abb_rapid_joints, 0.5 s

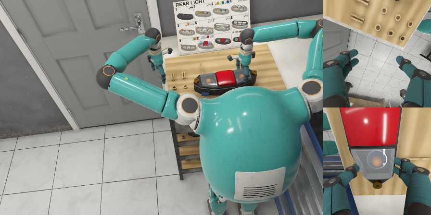R joints 104 52 -80 115 98 -83 82, 394 -75 969, 0 0 -100, 100 4 0, 72, tips 0 -48 145, 12 41 146, -12 41 146. L joints 122 95 -103 116 -70 84 -119, 391 341 1042, -2 1 -100, -94 -34 1, 88, tips 0 53 146, 12 -52 147, -12 -52 147. Torso joints 466. Base. Camera -637 252 2099, 61 7 -79, -5 -99 -12
T_ROB_R: MoveAbsJ [103.7,52.0,-79.5,114.8,97.8,-82.9,81.9], vmax, fine, tool0;
T_ROB_R: g_MoveTo 71.6;
T_ROB_R: Set_thumb [0.0,-47.6,145.1];
T_ROB_R: Set_index [11.5,41.4,146.4];
T_ROB_R: Set_middle [-11.5,40.8,146.3];
T_ROB_L: MoveAbsJ [122.2,95.2,-102.6,116.4,-70.2,84.3,-118.7], vmax, fine, tool0;
T_ROB_L: g_MoveTo 87.9;
T_ROB_L: Set_thumb [0.0,53.2,145.6];
T_ROB_L: Set_index [11.5,-51.8,146.9];
T_ROB_L: Set_middle [-11.5,-51.8,146.7];
Set_torso [466.1];
Set_base [0.0,0.0,0.0];

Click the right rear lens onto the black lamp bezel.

T_ROB_R: MoveAbsJ [104.0,52.1,-79.1,114.7,98.5,-83.4,81.8], vmax, fine, tool0;
T_ROB_R: g_MoveTo 56.9;
T_ROB_R: Set_thumb [0.0,-13.7,139.1];
T_ROB_R: Set_index [11.5,12.8,140.5];
T_ROB_R: Set_middle [-11.5,13.2,140.4];
T_ROB_L: g_MoveTo 88.5;
T_ROB_L: Set_thumb [0.0,53.0,145.6];
T_ROB_L: Set_index [11.5,-51.6,147.1];
T_ROB_L: Set_middle [-11.5,-52.1,146.7];
